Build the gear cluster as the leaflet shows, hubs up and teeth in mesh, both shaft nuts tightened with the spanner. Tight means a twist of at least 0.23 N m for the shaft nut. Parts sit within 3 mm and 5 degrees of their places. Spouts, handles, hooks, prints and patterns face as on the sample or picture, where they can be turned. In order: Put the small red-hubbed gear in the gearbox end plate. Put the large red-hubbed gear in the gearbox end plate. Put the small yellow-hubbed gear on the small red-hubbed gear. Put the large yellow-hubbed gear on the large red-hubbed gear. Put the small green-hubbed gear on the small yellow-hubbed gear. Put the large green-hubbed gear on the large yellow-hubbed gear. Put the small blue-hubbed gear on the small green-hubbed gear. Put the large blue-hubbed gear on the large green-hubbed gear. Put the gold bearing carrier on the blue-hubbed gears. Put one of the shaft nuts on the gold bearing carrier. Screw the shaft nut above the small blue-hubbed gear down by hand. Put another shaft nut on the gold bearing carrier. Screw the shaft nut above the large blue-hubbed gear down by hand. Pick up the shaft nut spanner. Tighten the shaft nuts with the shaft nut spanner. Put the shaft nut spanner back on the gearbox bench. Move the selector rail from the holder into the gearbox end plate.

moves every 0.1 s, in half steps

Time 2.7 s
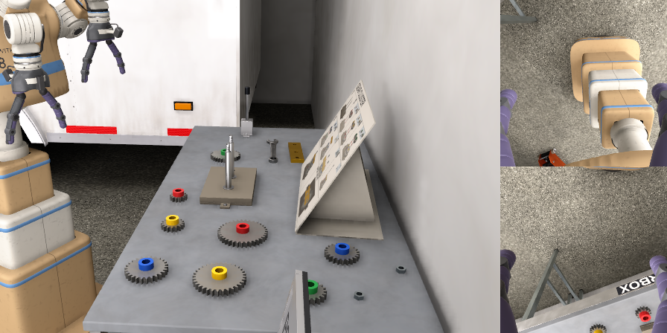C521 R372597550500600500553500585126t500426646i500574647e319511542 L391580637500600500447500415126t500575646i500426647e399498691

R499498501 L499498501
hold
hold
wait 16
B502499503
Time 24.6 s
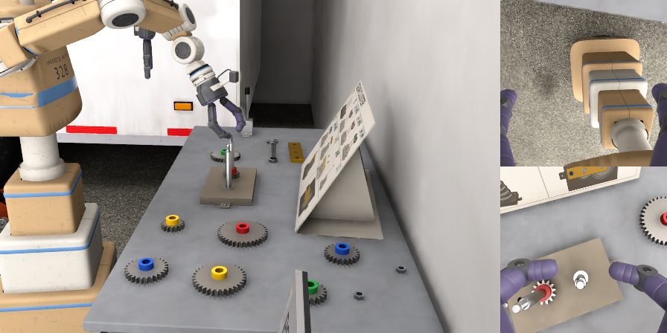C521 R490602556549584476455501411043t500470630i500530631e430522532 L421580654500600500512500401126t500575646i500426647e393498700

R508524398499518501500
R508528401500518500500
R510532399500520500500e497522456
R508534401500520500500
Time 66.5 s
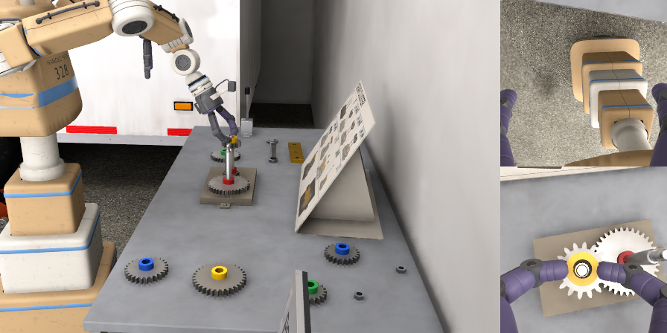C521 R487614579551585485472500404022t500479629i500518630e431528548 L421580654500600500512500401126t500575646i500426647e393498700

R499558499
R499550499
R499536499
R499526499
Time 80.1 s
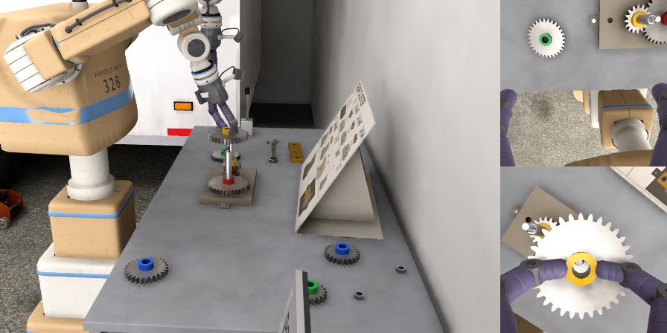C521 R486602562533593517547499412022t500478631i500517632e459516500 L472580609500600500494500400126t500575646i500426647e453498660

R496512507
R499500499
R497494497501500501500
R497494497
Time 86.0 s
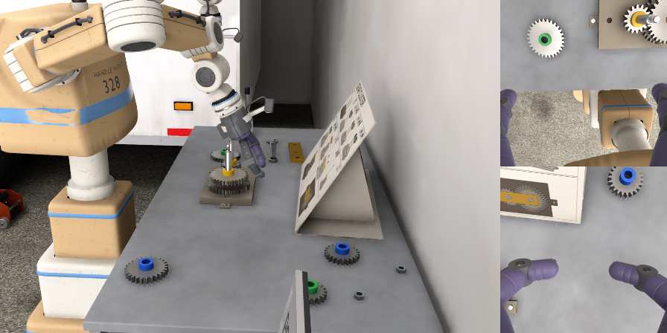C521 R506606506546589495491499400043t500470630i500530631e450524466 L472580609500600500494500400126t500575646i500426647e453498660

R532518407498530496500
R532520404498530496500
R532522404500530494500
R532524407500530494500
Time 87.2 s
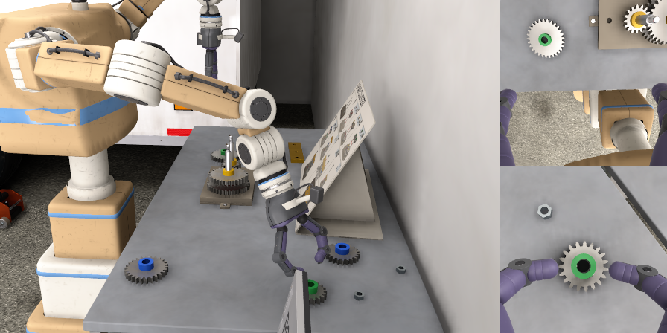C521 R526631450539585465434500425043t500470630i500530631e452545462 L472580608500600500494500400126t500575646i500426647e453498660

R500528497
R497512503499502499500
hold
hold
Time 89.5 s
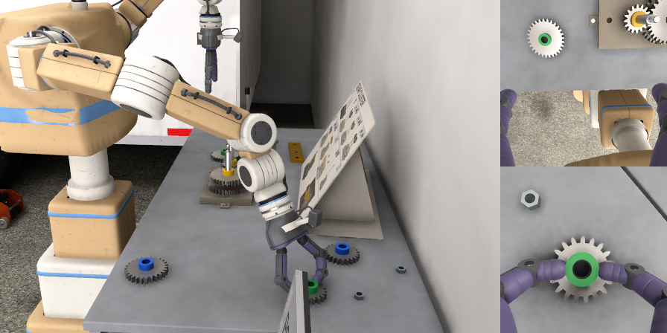C521 R526640451539585464432500427024t500478629i500519630e454550464 L472580608500600500494500400126t500575646i500426647e453498660

Rt500513494i500481489
Rt500514494i500480489
R497496500
hold
hold
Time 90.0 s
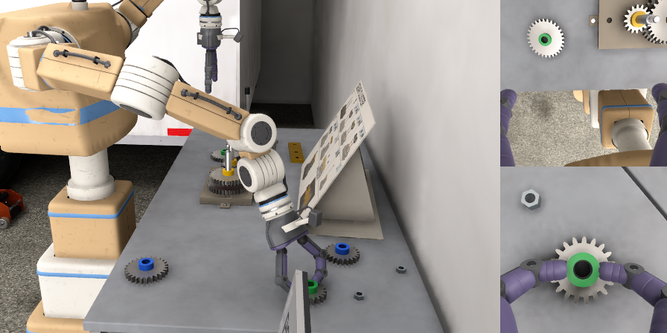C521 R526640451539585464432500427023t500479629i500519630e454550464 L472580608500600500494500400126t500575646i500426647e453498660

R497486500
R496470504500498500500
R493444516500490500500
R488426533500480500500
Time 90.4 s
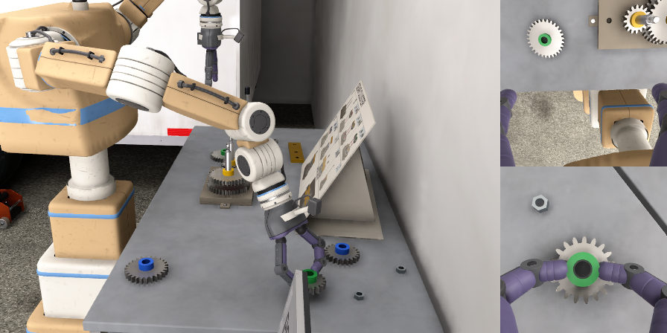C521 R525633452541585466436500423023t500479629i500519630e452547462 L472580608500600500494500400126t500575646i500426647e453498660

R482422557500472500500
R476426576500466500500
R472436589500464500500
R472446594500464500500
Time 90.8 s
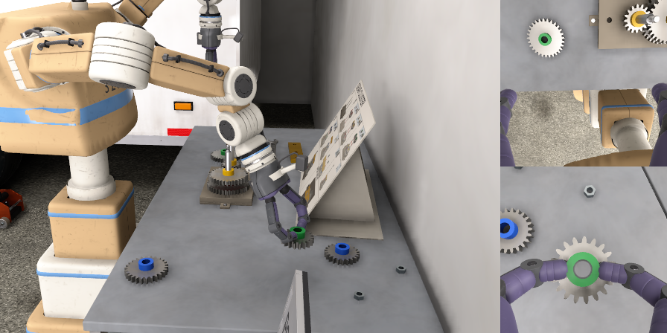C521 R520620468548585477456500410023t500479630i500519630e447537457 L472580608500600500494500400126t500575646i500426647e453498660

R471452599500464500500
R468454601500464500500
R468456604500464500500
R468460604500464503500e509468522
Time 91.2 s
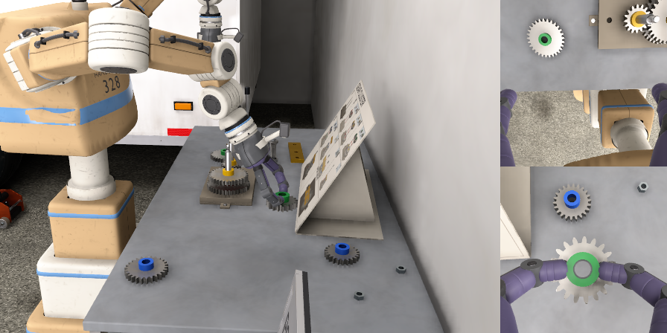C521 R514611489553584489480500402023t500479630i500519630e446531458 L472580608500600500494500400126t500575646i500426647e453498660

R468462604500464503500
R468462604500464500500
R468466601500464500500
R465468604501464501500
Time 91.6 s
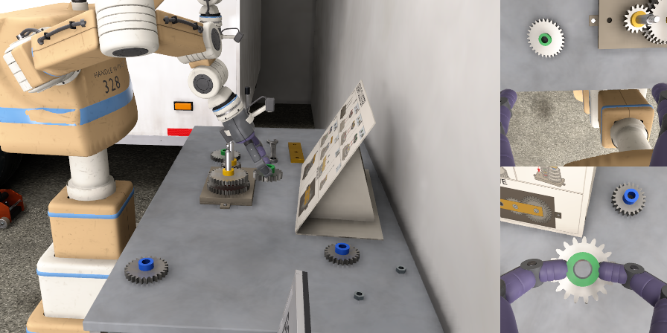C521 R508605511553585503506499400023t500479630i500519630e448526463 L472580609500600500494500400126t500575646i500426647e453498660

R467466606501464501500
R468468604500464500500e517476541
R468470601500464500500e517476543
R465472604500464500500e518480548
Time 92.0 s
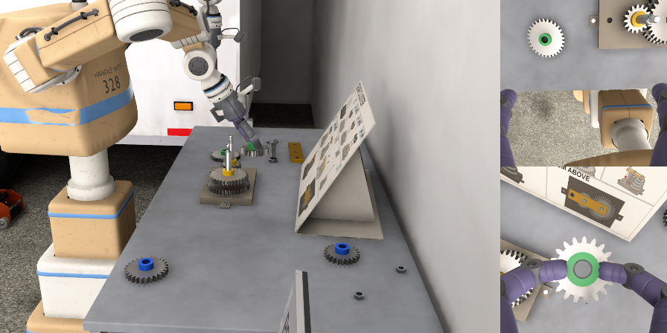C521 R501599533550585516532499405023t500479630i500519630e452520472 L472580609500600500494500400126t500575646i500426647e453498660

R466474603501464501500e517484546
R468476601501464501500e517488549
R468478601501464499500e517490552
R467480606501464499500e517494557
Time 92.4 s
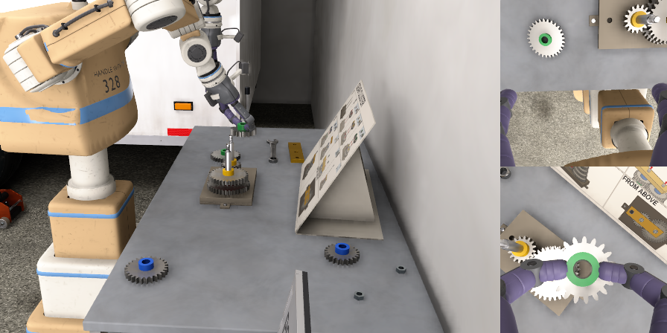C521 R494595555544585529555499417023t500479630i500519630e455517483 L472580609500600500494500400126t500575646i500426647e453498660

R465488604501464501500e517500560
R468496601501464501500e517506560
R469514592500466500500
R471532580501468499500
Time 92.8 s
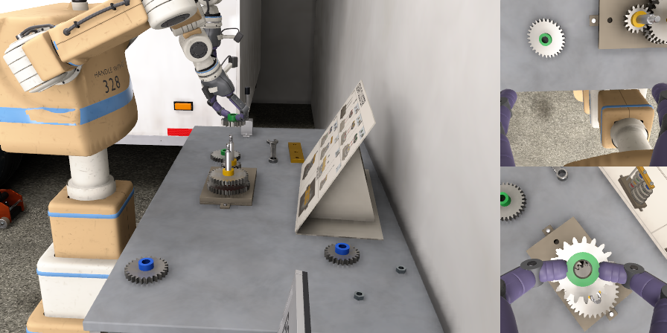C521 R488597576535585539574500433023t500479630i500519630e459517496 L472580609500600500494500400126t500575646i500426647e453498660

R482540552501476499500
R491536522501488499500
R494518503501496501500
R496504499
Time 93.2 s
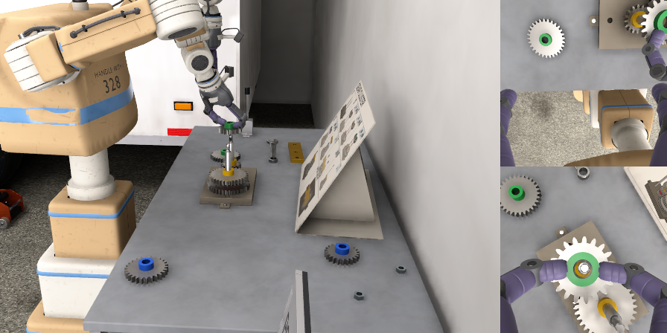C521 R486603581532585542580500440023t500479630i500519630e462523501 L472580609500600500494500400126t500575646i500426647e453498660

hold
hold
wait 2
R498498496
hold
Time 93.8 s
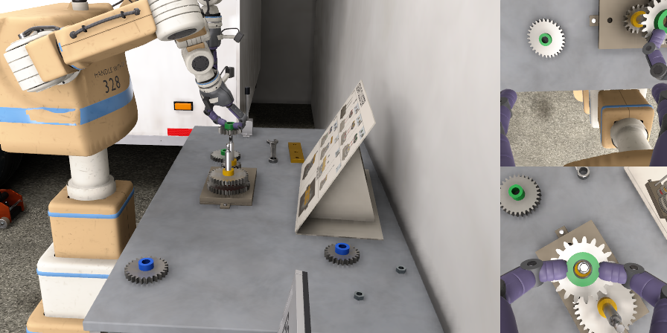C521 R486603580532585542580500440023t500479630i500519630e462523500 L472580609500600500494500400126t500575646i500426647e453498660

R498496496
R497496497
hold
hold
R500508500501500501500
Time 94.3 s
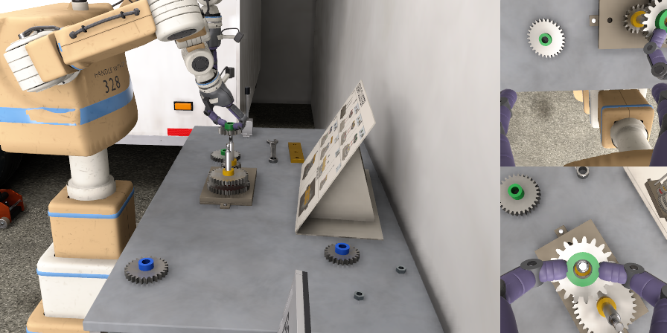C521 R486603580532585542580500440023t500479630i500519630e462524500 L472580609500600500494500400126t500575646i500426647e453498660

R501522501504500501500
R500534500
R497538500
R496544499
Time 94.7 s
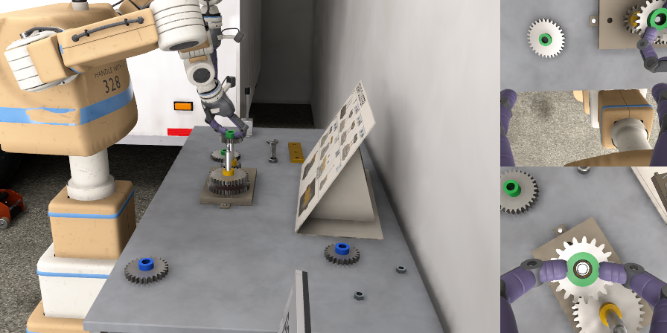C521 R487610581531584544580502440023t500479630i500519630e464529500 L472580609500600500494500400126t500575646i500426647e453498660

R496548499
R499542499
R499534499
R497524500
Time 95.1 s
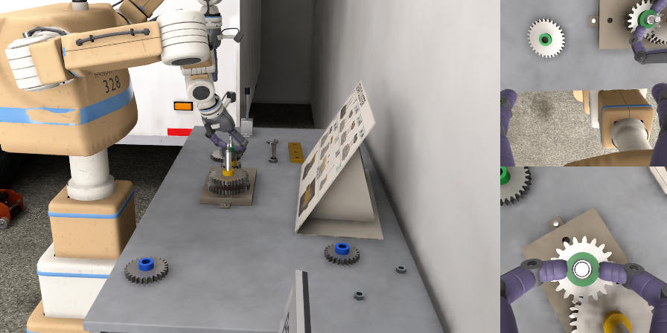C521 R487620581531584544580502440023t500479630i500519630e466536501 L472580609500600500494500400126t500575646i500426647e453498660

R497518497
R497510497
hold
hold
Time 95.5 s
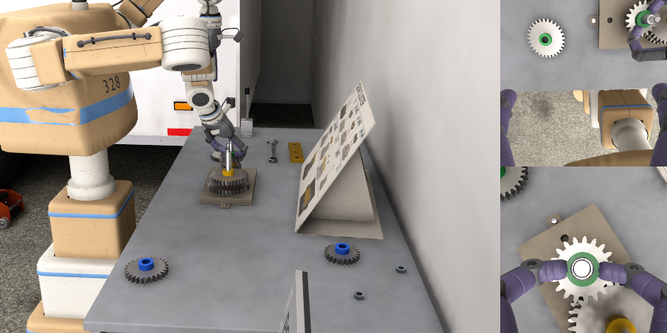C521 R487623581531584544580502440023t500479630i500519630e466538501 L472580609500600500494500400126t500575646i500426647e453498660

Rt500508496i500488495 L500514506500494497500t500489500i500511500
R497500500t500501500i500498500 L503532514501484493500t500488500i500512500
Rt500498500i500502500 L508554527501474487500t500489500i500511500
R497496500t500496500i500504500 L510570536501466484500t500493500i500510500
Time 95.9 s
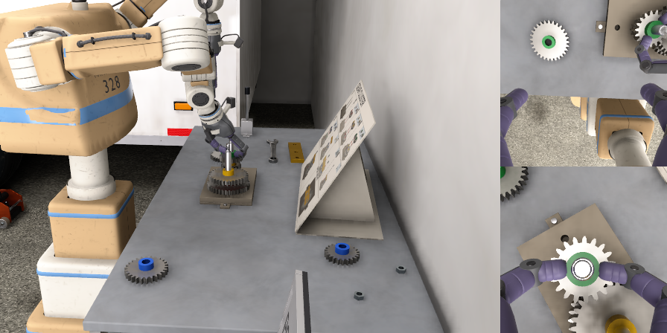C521 R487623581531584544580502440025t500478630i500520630e466538501 L473586612504600501505501400108t500563646i500438647e455501662

R499480499t500491500i500509500 L511584544501460482500t500494500i500511500
R499454499t500490501i500511501 L513590545502458480500t500495500i500511500
R498428496500502500500t500495501i500507501 L513590542505460480500t500494500i500511500e534544488
R502414489500506500500i500503500 L511588541508460480500t500493500i500511496
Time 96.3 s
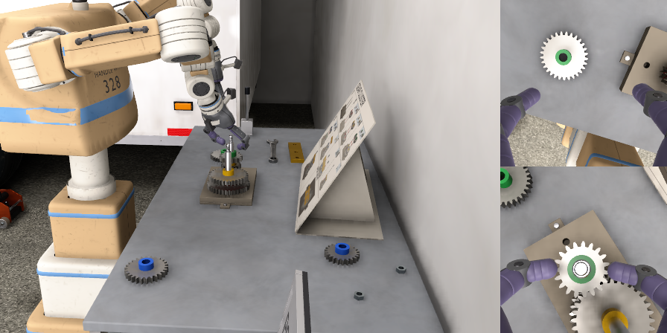C521 R487614580531584544580502439044t500469630i500530630e465533500 L477606621517598506534500406087t500555647i500451647e462510664

R517414467500516500500 L511590541509458481500t500492499i500511491
R534424444499526501500t500501499e476444467 L511592541509458481500t500492500i500513485
R546444425499532501500 L510590534511460483500t500492497i500511488
R551462413497532500500 L508582527512464484500t500492493i500504493
